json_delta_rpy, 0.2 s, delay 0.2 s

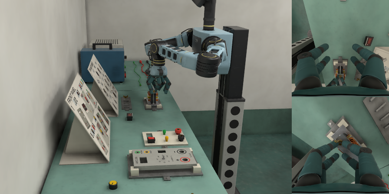R 351 36 111, 0 0 -100, 72 -69 0, 7, tips 18 -12 131, 19 11 131, -19 11 130, -19 -11 131. L 363 236 161, 0 0 -100, 100 -1 0, 55, tips 19 36 131, 19 -35 131, -19 -35 131, -19 36 131. Base. Camera 581 1778 635, -9 -95 -31, -100 10 1

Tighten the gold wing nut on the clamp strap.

{"right": {"position": {"x": -0.7, "y": 0.6, "z": -0.1}, "rotation": {"roll": 0.0, "pitch": 0.0, "yaw": -0.5}, "grip": 0.05}, "left": {"grip": 0.50}}
